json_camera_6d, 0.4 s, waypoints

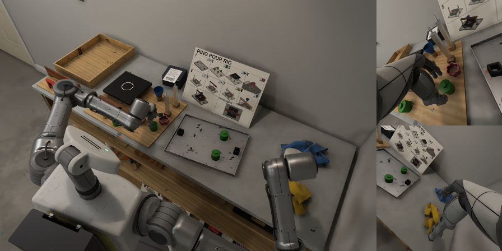R 340 164 1005, 0 64 77, 35 -72 60, 104, tips 9 -10 133, 26 112 135, 7 113 135, -11 43 72. L -182 -23 1409, 0 64 77, -6 76 -64, 57, tips 13 -14 134, 25 -87 136, 6 -88 135, -11 -43 71. Base. Camera 2002, 0 -64 -77
{"right": {"position": [0.340, 0.164, 1.005], "rotation": [-0.935, -0.271, 0.229, 0.355, -0.718, 0.599], "gripper": 0.104, "thumb": [0.009, -0.010, 0.133], "index": [0.026, 0.112, 0.135], "middle": [0.007, 0.113, 0.135], "ring": [-0.011, 0.043, 0.072]}, "left": {"position": [-0.182, -0.023, 1.409], "rotation": [0.998, 0.040, -0.040, -0.057, 0.765, -0.642], "gripper": 0.057, "thumb": [0.013, -0.014, 0.134], "index": [0.025, -0.087, 0.136], "middle": [0.006, -0.088, 0.135], "ring": [-0.011, -0.043, 0.071]}, "base": [0.000, 0.000, 0.000]}

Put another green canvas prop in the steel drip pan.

{"right": {"position": [0.340, 0.163, 1.004], "rotation": [-0.935, -0.271, 0.229, 0.355, -0.718, 0.599], "gripper": 0.104, "thumb": [0.009, -0.010, 0.133], "index": [0.026, 0.112, 0.135], "middle": [0.007, 0.113, 0.135], "ring": [-0.011, 0.043, 0.072]}, "left": {"position": [-0.181, -0.008, 1.430], "rotation": [0.998, 0.042, -0.039, -0.057, 0.765, -0.641], "gripper": 0.057, "thumb": [0.013, -0.016, 0.134], "index": [0.025, -0.085, 0.136], "middle": [0.006, -0.087, 0.135], "ring": [-0.011, -0.043, 0.071]}, "base": [0.000, 0.000, 0.000]}
